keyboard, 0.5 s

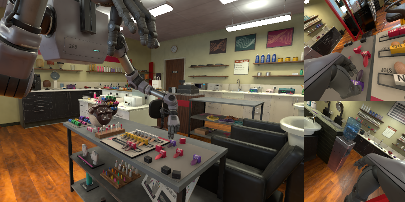R -49 -73 366, 12 99 6, 84 -7 -53, 96, tips 15 -12 123, 26 105 124, 5 106 125, -16 106 122, -40 102 103. L 128 363 1042, -1 100 -1, 6 1 100, 32, tips 14 -23 124, 23 -70 126, 5 -71 126, -11 -40 66, -27 -37 60. Base. Camera 431, 0 13 99, 100 -1 0

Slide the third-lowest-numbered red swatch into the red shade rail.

L> d78 f8 w27 q14
